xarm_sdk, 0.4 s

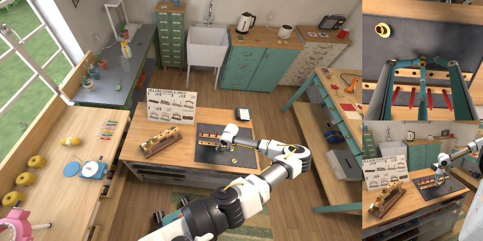R 368 -515 41, 0 0 -100, 83 56 0, 14, tips 0 -13 200, 12 6 200, -11 7 200. Base. Camera 51 -28 1175, 51 -23 -83, -40 -91 0
arm.set_servo_cartesian([368.3, -514.8, 41.1, 179.8, 0.2, 123.8])
arm.set_gripper_position(70)
arm.move_thumb(0.0, -13.3, 199.6)
arm.move_index(12.4, 6.4, 199.7)
arm.move_middle(-11.4, 7.4, 199.8)
base.move(0.0, 0.0, 0.0)

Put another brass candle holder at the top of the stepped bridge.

arm.set_servo_cartesian([368.5, -514.0, 57.9, 179.8, 0.2, 123.8])
arm.set_gripper_position(1)
arm.move_thumb(0.0, -7.4, 197.6)
arm.move_index(2.7, 0.9, 195.8)
arm.move_middle(-4.1, 3.3, 196.8)
base.move(0.1, 0.1, 0.0)
